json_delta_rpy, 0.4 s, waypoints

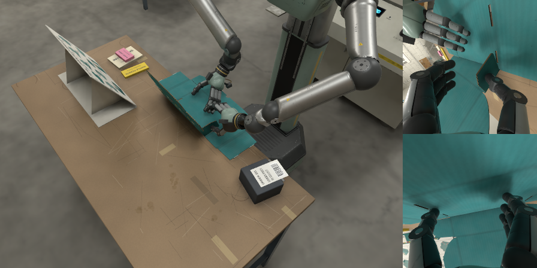R 514 -35 26, 67 -3 -75, 16 98 10, 120, tips 0 -70 145, 23 68 146, 0 68 147, -23 68 147. L 579 116 90, 9 -82 -57, 41 55 -72, 57, tips 0 39 145, 23 -36 147, 0 -36 147, -23 -36 147. Base. Camera 1143 723 1053, -39 -47 -79, -78 63 1

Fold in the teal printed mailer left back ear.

{"right": {"position": {"x": -1.7, "y": -1.1, "z": -7.5}, "rotation": {"roll": 0.8, "pitch": 1.1, "yaw": 0.1}, "grip": 0.83, "thumb": {"thumb_x": 0.0, "thumb_y": 7.1, "thumb_z": 2.6}, "index": {"index_x": 0.0, "index_y": -8.2, "index_z": 2.3}, "middle": {"middle_x": 0.0, "middle_y": 0.0, "middle_z": 0.1}, "ring": {"ring_x": 0.0, "ring_y": 0.0, "ring_z": 0.1}}, "left": {"position": {"x": 14.4, "y": -57.3, "z": -6.2}, "rotation": {"roll": 2.4, "pitch": 7.1, "yaw": 17.4}, "grip": 0.43, "thumb": {"thumb_x": 0.0, "thumb_y": -2.1, "thumb_z": -0.1}, "index": {"index_x": 0.0, "index_y": 0.2, "index_z": -0.2}, "middle": {"middle_x": 0.0, "middle_y": 0.2, "middle_z": -0.2}, "ring": {"ring_x": 0.0, "ring_y": 0.2, "ring_z": -0.2}}, "base": {"forward": 0.5, "left": 0.3, "turn_left": 0.0}}
